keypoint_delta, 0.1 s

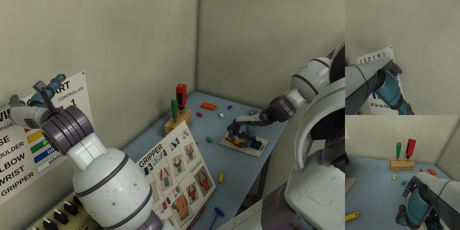R 278 801 1062, -29 94 -20, -56 0 83, 14, tips 24 34 133, 26 82 135, 9 54 93. L -366 372 734, -14 -9 99, 90 -43 9, 119, tips 21 14 152, 30 -130 154, 6 -130 154. Base. Camera 868, 0 52 85, 100 0 0

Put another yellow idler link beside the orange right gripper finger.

R479502472515500490500499489t500500500i500499500m500500499 L500500500t500500500 B500500500
